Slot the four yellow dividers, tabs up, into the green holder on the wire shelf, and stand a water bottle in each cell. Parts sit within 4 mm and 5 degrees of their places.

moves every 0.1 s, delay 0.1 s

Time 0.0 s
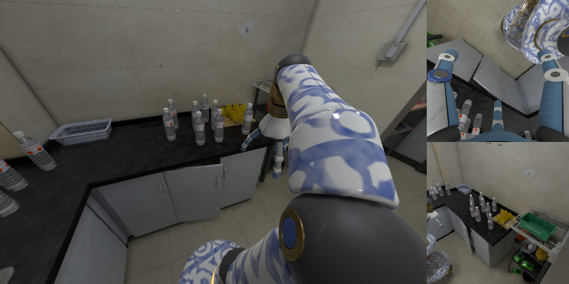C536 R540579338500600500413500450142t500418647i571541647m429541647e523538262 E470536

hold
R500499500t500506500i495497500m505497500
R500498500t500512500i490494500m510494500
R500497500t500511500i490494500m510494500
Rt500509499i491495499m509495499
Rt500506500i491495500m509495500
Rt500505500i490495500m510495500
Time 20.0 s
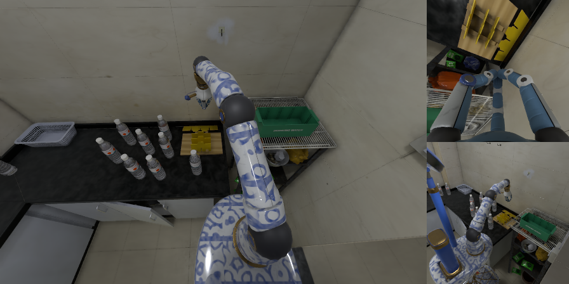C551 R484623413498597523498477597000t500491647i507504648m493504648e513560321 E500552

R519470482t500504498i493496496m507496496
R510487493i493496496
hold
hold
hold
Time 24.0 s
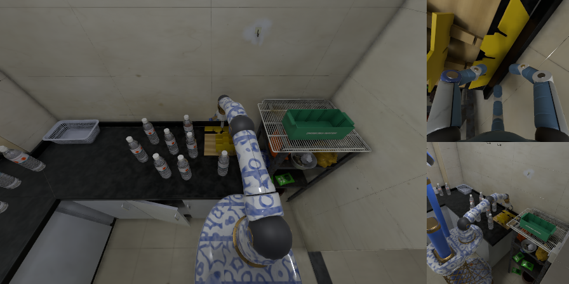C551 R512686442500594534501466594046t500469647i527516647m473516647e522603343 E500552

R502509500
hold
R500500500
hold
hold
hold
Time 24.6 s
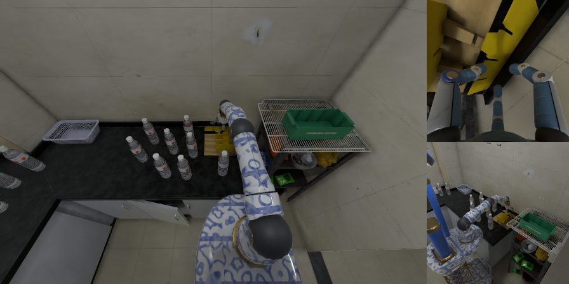C551 R513689442500593536501464593046t500469647i527516647m473516647e523603344 E500552

R500505499
R500511499500499500500
R500518500
R500521500
R499520501
R499517502501499500500
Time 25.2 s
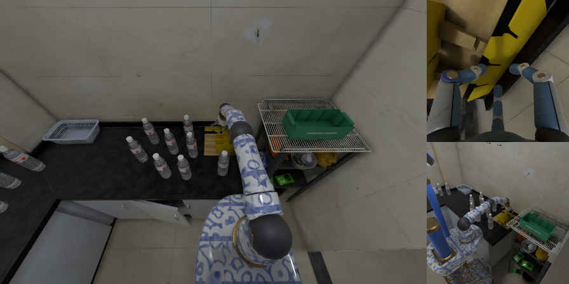C551 R513696442500593536500464593046t500469647i527516647m473516647e523608344 E500552

R500512504502499500500
R501508506503500501500
R500504507505500501500
R500500509507500500500
R500496509507500500500
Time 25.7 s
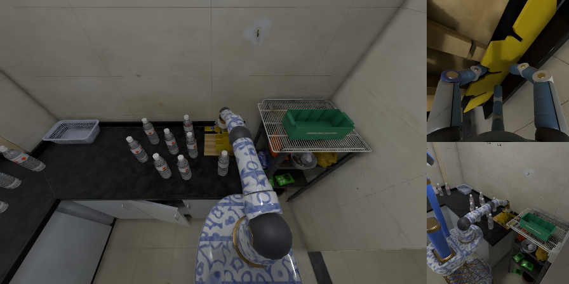C551 R513702444499592540499460592046t500469647i527516647m473516647e523614345 E500552

R500494508507500500500
R500491506507500500500
R500489504505500500500
R500488503504500500500
R500490502503500500500t500501500
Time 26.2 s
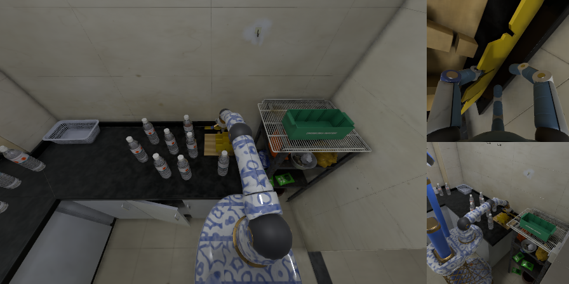C551 R513698449499586551499449586047t500469647i527516647m473516647e522608344 E500552

R500493501502500500500
hold
hold
hold
hold
Rt500505500i496497500m505497500
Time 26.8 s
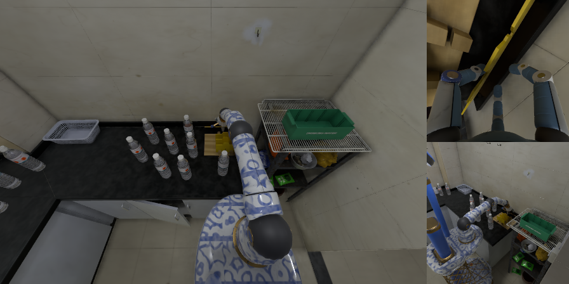C551 R513696449499585553499447585046t500469647i527516647m473516647e522606344 E500552

hold
Rt500505500i496497500m505497500
Rt500505500i495497500m505497500
Rt500505500m505497500
Rt500505500i495497500m505497500
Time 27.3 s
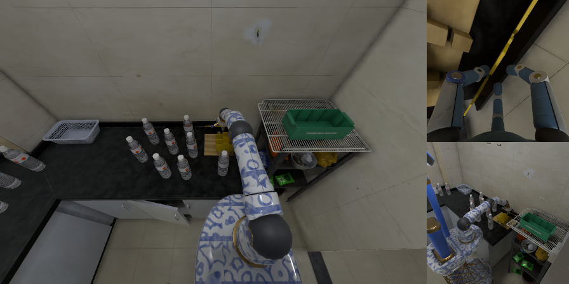C551 R513696449499585553499447585031t500476647i521512647m480512647e522606344 E500552

Rt500506500i495497500m505497500
Rt500506500i495497500m505497500
Rt500506500i495497500m505497500
Rt500506500i495497500m505497500
Rt500506500i495497500m505497500
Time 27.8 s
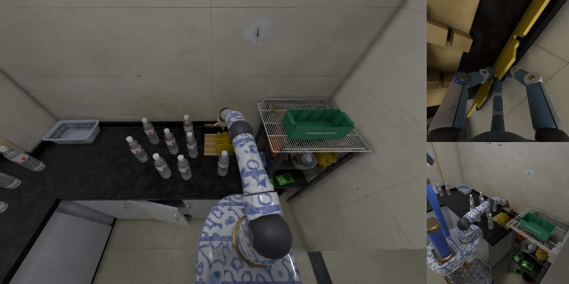C551 R513696449499585553499447585015t500485647i514508647m487507647e522606344 E500552

Rt500506500i495497500m505497500
Rt500506500i495497500m506497500
Rt500501499i495497499m506497499
Rt500503499i498498499m503498499
Rt500516491i483489488m517489487
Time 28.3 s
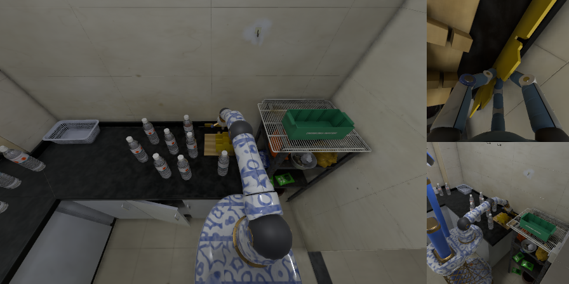C551 R513696449499585553499447585004t500489647i509505647m493505648e522606344 E500552

Rt500528482i470482474m529481473
Rt500535473i463478461m536477460
Ri465478463m534477462
hold
R500497499t500532475i465479462
R500493498m533477463
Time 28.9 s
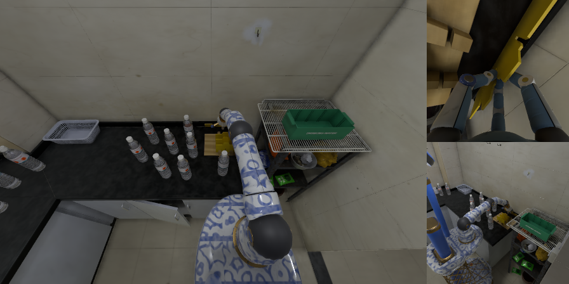C551 R513696449499585553499447585000t500492646i506505645m496505645e522606344 E500552

R500489496
R500486495m535478461
R500481494499500500500
R501476493498500500500
R501472493496500500500
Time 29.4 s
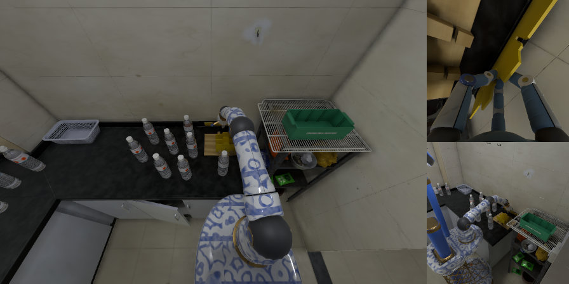C551 R513689447499585552499448585000t500492646i505505645m496505645e522596342 E500552

R500470493495500500500
R500468493494500500500
R500468493494500499500
R500472494496501499500
R499480495497501500500
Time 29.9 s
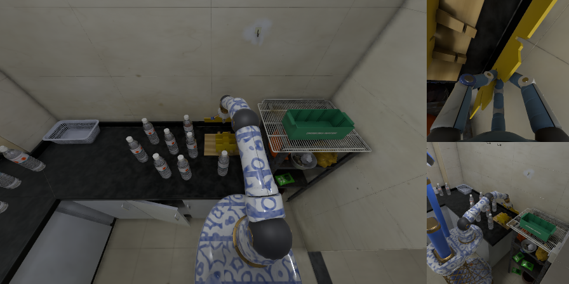C551 R513674443500589545499455589000t500492646i505505645m496505645e523588340 E500552

R499488497
R500494499499500500500
hold
R500500500
hold
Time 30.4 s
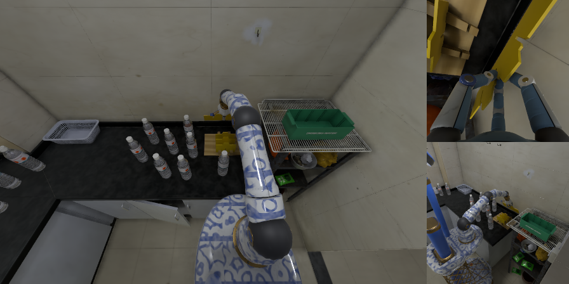C551 R513668442500591542500458591000t500492646i505505645m496505645e523585339 E500552

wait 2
R502495497499500500500
R503488493
R501478487498500501500
R498468482496500501500
R496460478495500500500
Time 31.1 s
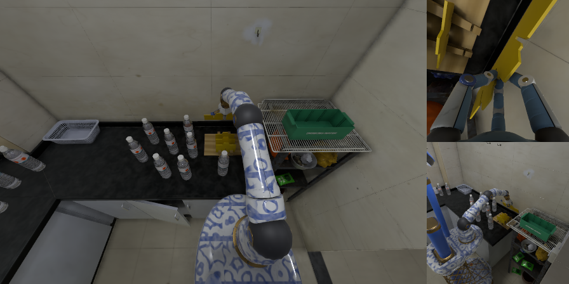C551 R514664439500591541500459591000t500492646i505505645m496505645e523580337 E500552

R495456476494500500500
R497454474494500501500
R501454473493500501500
R510457472492500501500
R518461472492501501500
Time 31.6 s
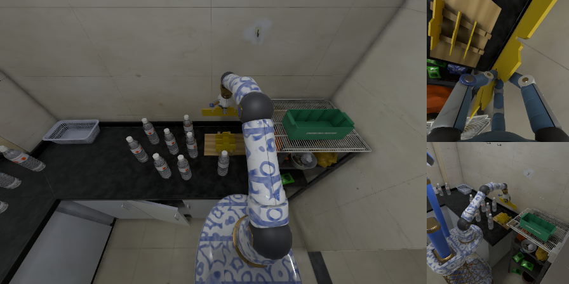C551 R512641426499595532500468595000t500492646i505505645m496505645e525564327 E500552

R527465473493501501500
R532467473492500500500
R536470474492500500500
R538471475492500501500
R538471475493500501500
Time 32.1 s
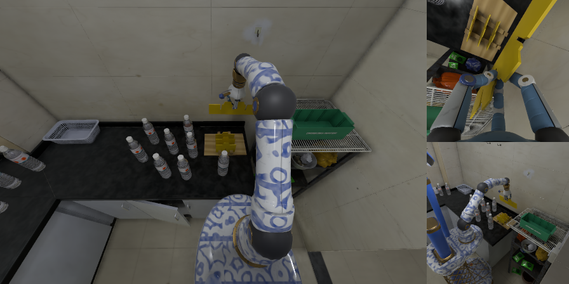C551 R528622410497598519501481598000t500492646i505505645m496505645e534552316 E500552

R536469475493501501500
R534467476492501500500
R532466476492500500500
R528468477493500501500
R524472479494500501500
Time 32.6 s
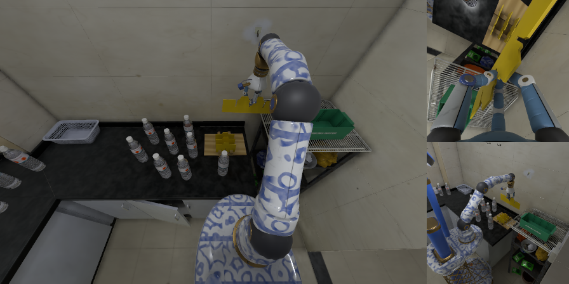C551 R544607398496600508502492600000t500492646i505505645m496505645e539549312 E500552

R518481484495500500500
R512489490
R506495495
hold
hold
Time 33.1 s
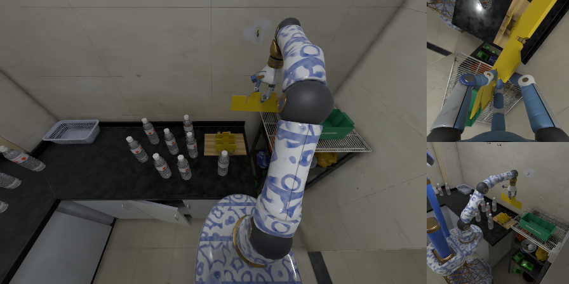C551 R552598390496600502502498600000t500492646i505505645m496505645e542548310 E500552

hold
B500497500
B500490500
B500480500
B500469500
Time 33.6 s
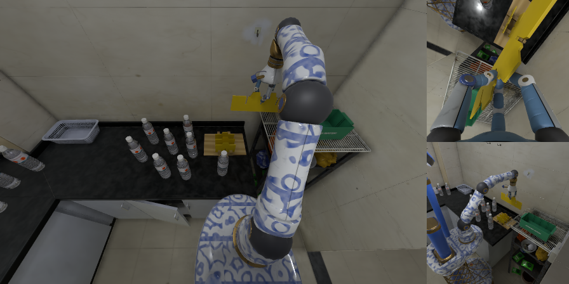C551 R552598390496600502502499600000t500492646i505505645m496505645e544548310 E500552

B500459500
B500453500
B500448500
B501446500
B501445500
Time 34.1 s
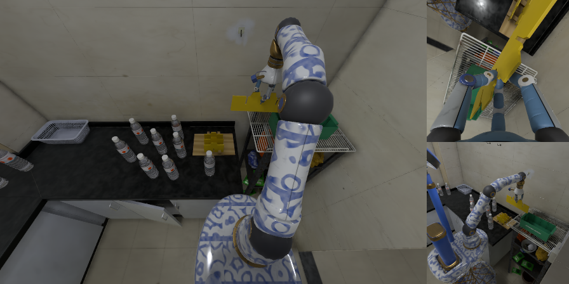C551 R552598390496600501502499600000t500492646i505505645m496505645e542548310 E500552

B500449499
R499499499 B500455499
B500461500
B500470500
B500480500
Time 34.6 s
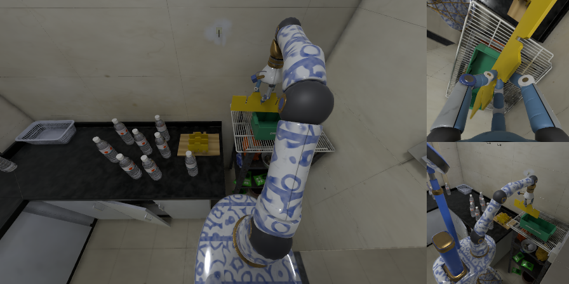C551 R552598390496600502502499600000t500492646i505505645m496505645e542548310 E500552

B500491500
hold
hold
hold
hold
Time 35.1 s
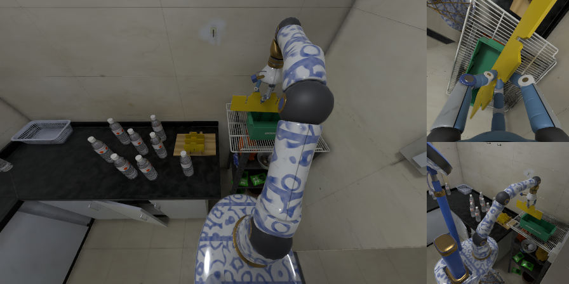C551 R552598390496600502502499600000t500492646i505505645m496505645e542548310 E500552

hold
hold
R501504500
R501509500
R502512500
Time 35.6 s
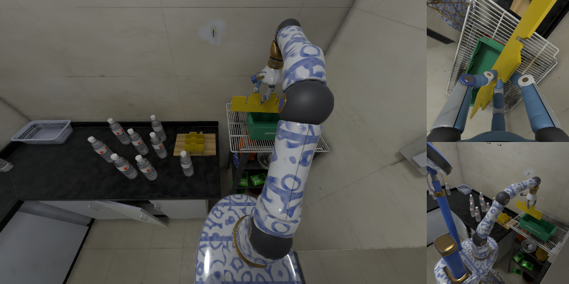C551 R552599390496600501502499600000t500492646i505505645m496505645e542547310 E500552

R502511499
R501506500
R500502500
hold
hold
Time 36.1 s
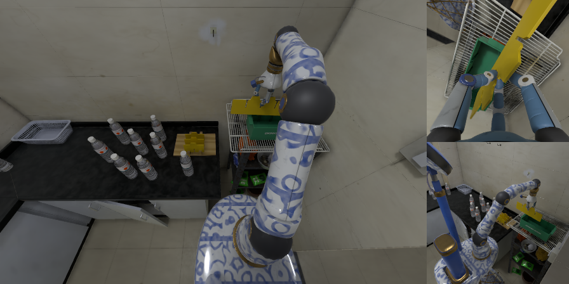C551 R553603390496600501502499600000t500492646i505505645m496505645e542547309 E500552

hold
R506499500
R513500500
R522501501500499500500
R529501501
R531500501
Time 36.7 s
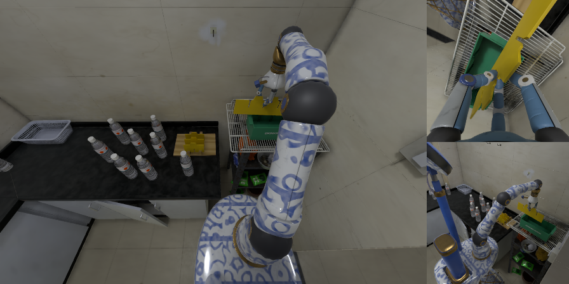C551 R558603390496600501502499600000t500492646i505505645m496505645e544548310 E500552

R532500501
R532500501500499500500
R531501501
R528502501
R524504500
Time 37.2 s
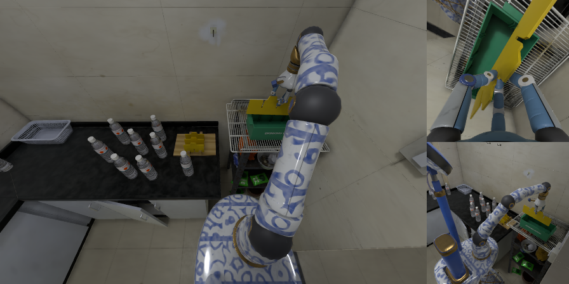C551 R574604391495600501500499600000t500492646i505505645m496505645e551553314 E500552

R516508500
R509513500
R505514500
R504514500
R502514500500500499500
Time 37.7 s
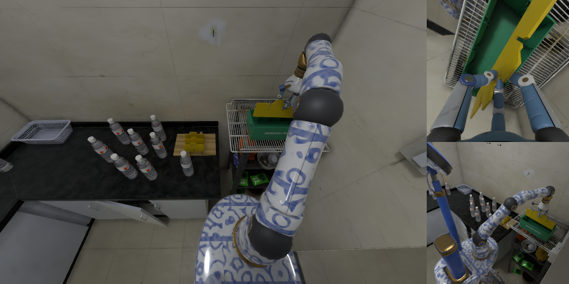C551 R582610391495600501500499600000t500492646i505505645m496505645e555555316 E500552

R500515500500500498500
R498517499500500497500
R497520499500500497500
R497525500
R499529500500500499500
